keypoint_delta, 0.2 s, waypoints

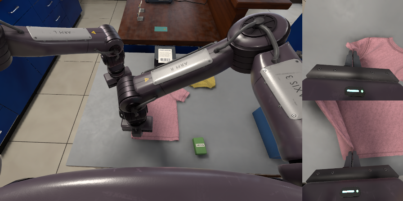R -49 583 209, 0 100 0, 100 0 -5, 3. L -140 561 416, 0 100 -1, 89 0 45, 3. Base. Head 0 57. Camera 606, 0 84 54, 100 0 0

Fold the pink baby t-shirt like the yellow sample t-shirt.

R500500500505500500496500500 L519499501497500499504500505 B500500500
